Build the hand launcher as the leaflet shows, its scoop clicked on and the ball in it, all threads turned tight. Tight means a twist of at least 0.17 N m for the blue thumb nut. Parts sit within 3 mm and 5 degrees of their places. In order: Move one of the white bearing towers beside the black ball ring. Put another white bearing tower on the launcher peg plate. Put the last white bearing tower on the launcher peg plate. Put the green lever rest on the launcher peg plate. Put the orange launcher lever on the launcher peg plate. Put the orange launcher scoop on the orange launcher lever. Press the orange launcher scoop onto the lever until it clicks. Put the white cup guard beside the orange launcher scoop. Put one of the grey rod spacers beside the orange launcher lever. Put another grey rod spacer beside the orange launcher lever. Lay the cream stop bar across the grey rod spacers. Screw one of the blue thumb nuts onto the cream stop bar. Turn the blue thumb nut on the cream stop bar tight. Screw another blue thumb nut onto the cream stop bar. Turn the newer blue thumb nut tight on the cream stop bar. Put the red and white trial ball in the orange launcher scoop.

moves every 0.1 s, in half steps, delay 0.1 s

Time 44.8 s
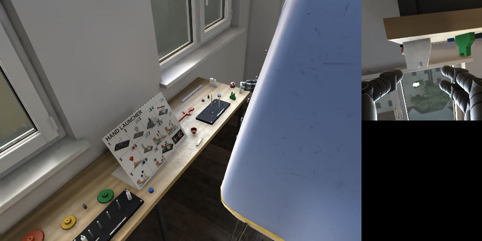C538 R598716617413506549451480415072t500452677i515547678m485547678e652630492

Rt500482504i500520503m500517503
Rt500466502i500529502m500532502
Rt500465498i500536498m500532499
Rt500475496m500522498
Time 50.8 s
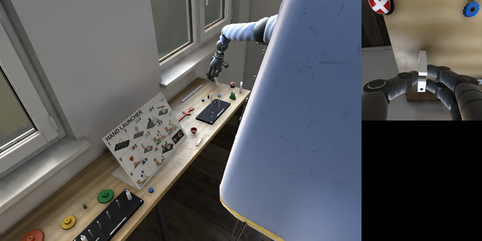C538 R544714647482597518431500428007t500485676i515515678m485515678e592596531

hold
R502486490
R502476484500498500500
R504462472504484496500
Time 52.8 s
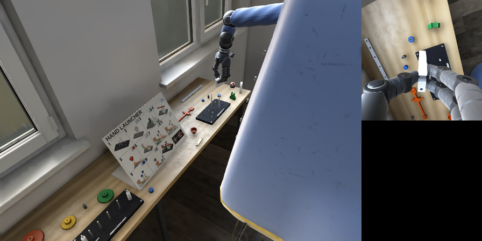C538 R547686588487599502555509417007t500485676i515515678m485515678e645574526

R501482436474458504500e476494510
R501490450480468504500e478484512
R502504468488478504500e480492510
R502514482494488502500e484502506
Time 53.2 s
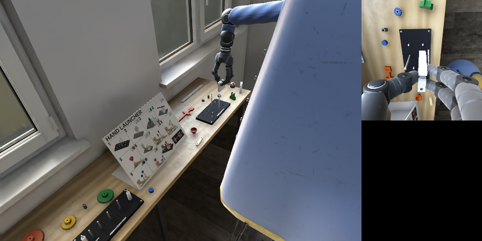C538 R547684575487597482576498436007t500485676i515515678m485515678e643571528

Re488504504
R500498496498500500500
hold
hold
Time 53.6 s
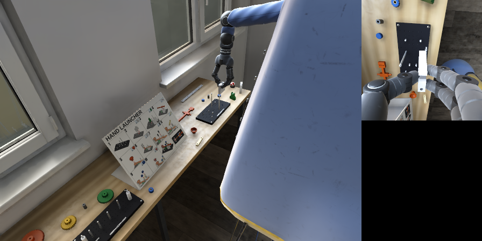C538 R548686572488596476581496442007t500485676i515515678m485515678e642571529

hold
hold
R500500500
hold
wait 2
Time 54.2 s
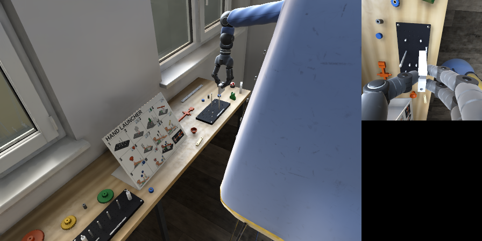C538 R547686572488596476581496442007t500485676i515515678m485515678e641571529

R500498496
R498502496
R498504498e486500506
R498504498e484498508
R500504498500500500500e486502506
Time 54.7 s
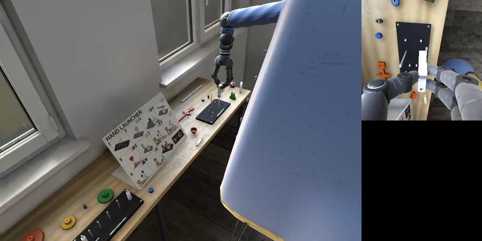C538 R547687572488596476581496442007t500485676i515515678m485515678e640571529

R502506496
R502504496
R500504496
R500506498
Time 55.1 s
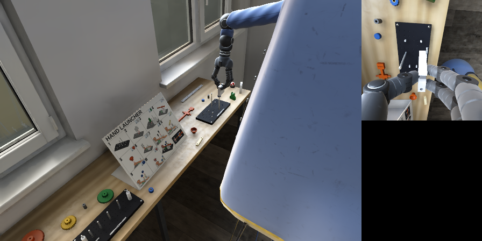C538 R547689572488596476581496442007t500485676i515515678m485515678e640570529

R500506498
R500504496
hold
hold
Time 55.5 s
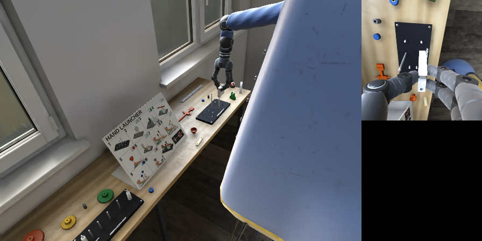C538 R547691572488596476581496442007t500485676i515515678m485515678e639571529

R502518498
R502544498498498500500
R500568498
R500580498
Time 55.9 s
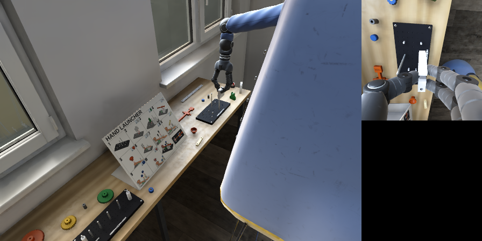C538 R547696572488596475582495442007t500485676i515515678m485515678e637574529

R500568496
R502546496t500522490i500480491m500480491
R502526498
R502516496
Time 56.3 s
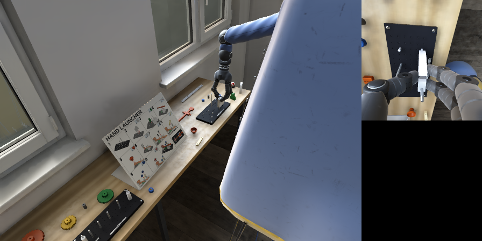C538 R547711572488596474582495443007t500485676i515515678m485515678e633581529

R500512496
R500510498
R500506498
R502502498
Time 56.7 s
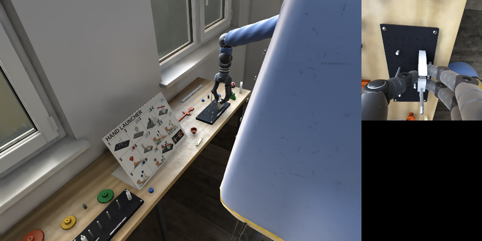C538 R547715572488596475582495443007t500485676i515515678m485515678e631583529

hold
hold
R502498498500498500500t500517493i500485494m500485494
R502496498500496500500t500506498i500495498m500495498
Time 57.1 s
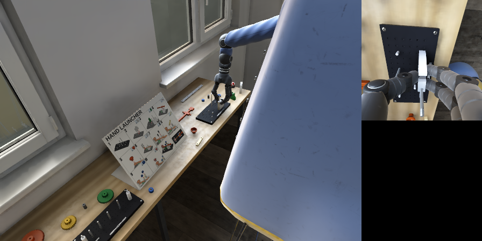C538 R547716572488596475582495443007t500485676i515515678m485515678e631583529

R502494498t500499500i500501500m500501500
Rt500498500i500502500m500502500
R502486498t500497500i500503500m500503500
R502478498500502500500t500496500i500504500m500504500
